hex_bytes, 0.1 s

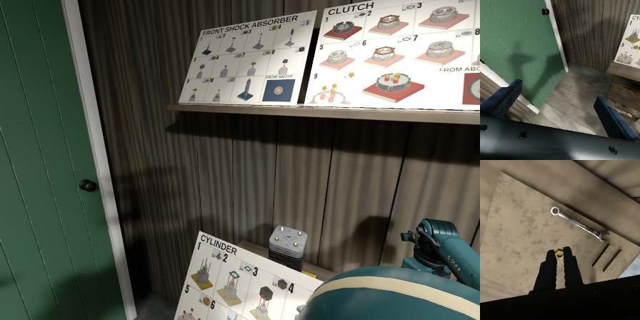R 497 539 463, 0 100 0, 98 0 20, 12. L -468 194 -46, -20 53 83, 91 41 -5, 110. Base. Head -50 17. Camera 693, 0 29 96, 100 0 0

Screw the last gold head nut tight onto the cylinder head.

800800800800800800FF68008008008008008000008008008B2800800
